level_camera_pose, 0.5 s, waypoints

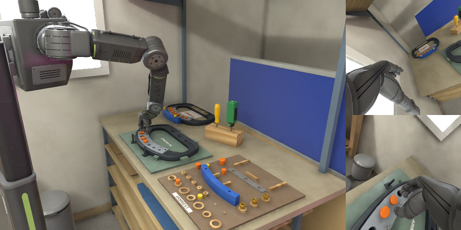R -152 523 1245, -2 100 1, -55 -2 83, 32, tips 13 17 104, 20 62 105, 5 62 105, -8 34 55, -18 33 50. L -524 121 1530, 1 100 0, -74 0 -67, 81, tips 13 10 103, 18 -89 104, 3 -90 105, -11 -90 102, -24 -88 86. Base. Camera 609, -1 33 94, 100 2 0
R462631561498600501445498583032t500500500i500500500m500500500r500500500l500500500 L369530633501600500426500433081t500500500i500500500m500500500r500500500l500500500 B500500500

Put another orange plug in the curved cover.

R487626539500600500506500600032t500499501i500499500m500500501 L369530632501600500426501433081
